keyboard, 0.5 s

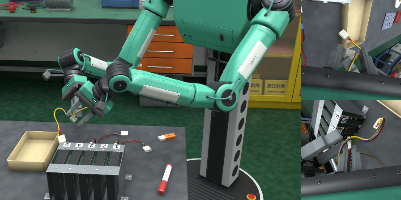R -236 617 1102, 18 64 -75, -55 69 46, 5. L -236 608 1069, -69 72 8, -71 -69 13, 38. Camera 1607, 0 45 89, 100 -1 0

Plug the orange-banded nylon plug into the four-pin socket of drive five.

R> a2 f7 s6 q4 j7 x5 L> d70 r43 s22 z2
